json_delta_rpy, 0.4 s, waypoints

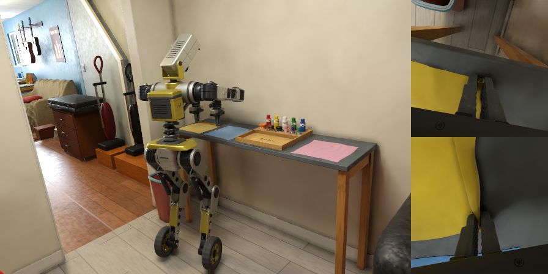R 498 -45 15, -2 1 -100, 95 -33 -2, 7. L 569 169 14, -2 1 -100, 94 -33 -2, 9. Base. Camera -1500 -1005 598, 84 45 -29, 45 -89 -9

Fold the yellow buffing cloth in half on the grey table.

{"right": {"position": {"x": -10.2, "y": 4.2, "z": 22.9}, "rotation": {"roll": -0.2, "pitch": 0.0, "yaw": -0.3}, "grip": 0.00}, "left": {"position": {"x": -10.3, "y": 3.9, "z": 22.9}, "rotation": {"roll": 0.0, "pitch": 0.3, "yaw": 0.4}, "grip": 0.06}}
